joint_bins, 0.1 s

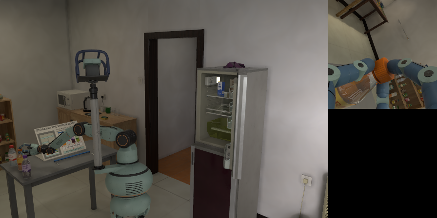R joints -52 74 50 -30 -36 77, 469 767 969, 35 93 -7, 82 -27 50, 21, tips 0 -20 146, 13 8 146, -18 11 146. Torso joints 290. Base. Camera -1882 352 1761, 92 -32 -21, -32 -95 0

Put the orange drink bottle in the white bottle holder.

128 125 130 128 128 128 11 128 128 128 128 128 128 129 127 127 128 128 128 128
